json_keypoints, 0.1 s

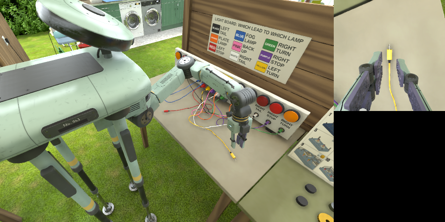R 537 -361 933, 2 -21 -98, -94 33 -9, 24. Base. Camera 13 -535 1559, 43 60 -68, 81 -59 -1
{"arm": {"points": [534.9, -335.8, 1049.8, 557.6, -368.8, 934.6, 516.4, -354.1, 930.6]}, "base": [0.0, 0.0, 0.000]}

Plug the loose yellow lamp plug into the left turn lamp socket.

{"arm": {"points": [534.7, -336.4, 1049.6, 557.5, -369.2, 934.3, 516.2, -354.6, 930.4]}, "base": [7.1, 9.9, 0.000]}
